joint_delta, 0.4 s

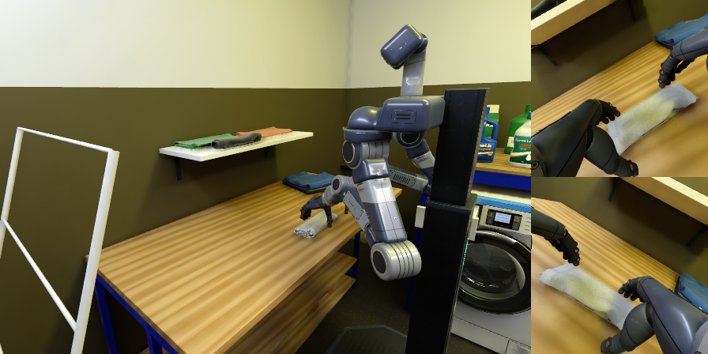R joints -22 -30 -6 137 -7 -62 23, 309 -77 874, 9 23 -97, 99 12 12, 86, tips 15 -4 124, 21 97 125, 4 97 125, -13 98 122, -28 98 106. L joints -36 -30 -2 137 -17 -65 39, 303 75 873, 10 -21 -97, -99 5 -12, 87, tips 15 4 124, 21 -97 125, 4 -97 125, -13 -97 122, -28 -98 106. Torso joints 580. Base. Camera -224 986 1354, 64 -72 -28, -75 -66 -3

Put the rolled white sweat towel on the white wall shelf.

R506587518472545415467501t500500500i499500499m500499500r500500500l500500500 L509577546476581436429501t500500500i500500500r500500500l500500500
